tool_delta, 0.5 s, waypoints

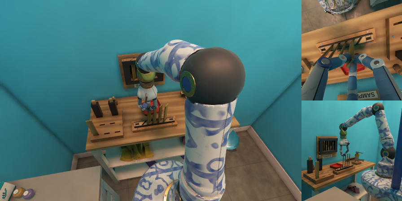R -12 540 440, 2 100 -4, -81 4 58, 4, tips 0 -11 147, 6 6 145, -7 6 145. Base. Camera 708, 0 74 67, 100 0 0

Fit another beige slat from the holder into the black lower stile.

R500500504500500500506t500497500i504502500m498501500 B500500500
